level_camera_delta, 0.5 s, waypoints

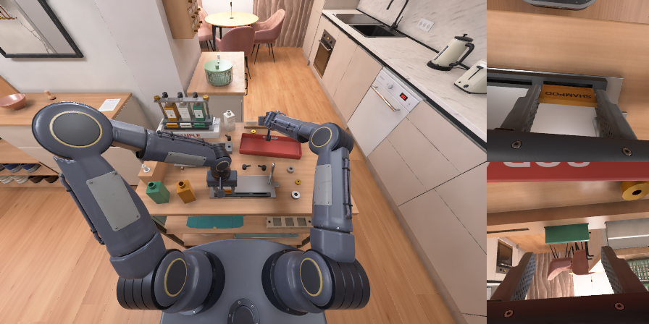R 134 607 762, 0 62 78, -100 0 0, 72. L -79 622 322, 0 100 0, -100 0 0, 59. Base. Head 0 53. Camera 683, 0 80 60, 100 0 0

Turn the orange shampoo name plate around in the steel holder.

R500500500 L500511500500500500494 E501500
